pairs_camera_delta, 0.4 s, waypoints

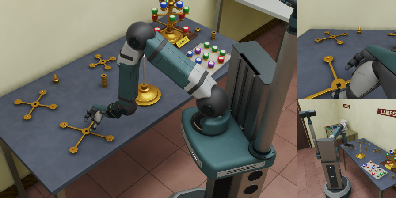R -265 112 1678, -58 75 31, -43 -61 67, 35, tips 15 13 124, 15 81 125, 6 43 74. Base. Camera 1240, 0 -75 -66

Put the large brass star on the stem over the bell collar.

position x=-9 y=+22 z=+15 rotation rx=+0.2 ry=-0.6 rz=-0.2 grip=+1 thumb thumb_x=+0 thumb_y=+1 thumb_z=+0 index index_x=+0 index_y=+0 index_z=+0 middle middle_x=+0 middle_y=+0 middle_z=+0 | base forward=+0 left=+0 turn_left=+0.0
